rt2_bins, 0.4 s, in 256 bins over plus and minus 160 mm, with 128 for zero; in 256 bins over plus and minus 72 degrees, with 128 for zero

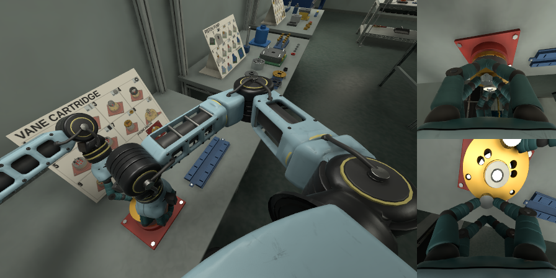R 301 -27 114, 0 0 -100, 68 -73 0, 17, tips 18 -16 130, 19 17 130, -19 6 130, -19 -4 131. L 412 25 105, -46 -11 -88, 23 -97 0, 0, tips 19 4 129, 19 -5 130, -19 -17 130, -19 17 131. Base. Camera 117 -45 574, 53 -38 -76, -58 -81 0

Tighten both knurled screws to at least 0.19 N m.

0 128 128 128 128 128 128 249 128 128 128 128 128 128 128 128 128 128 128 128 129 124 128 128 128 104 255 128 128 128 128 128 128 128 128 128 128 128 128 128 128 128
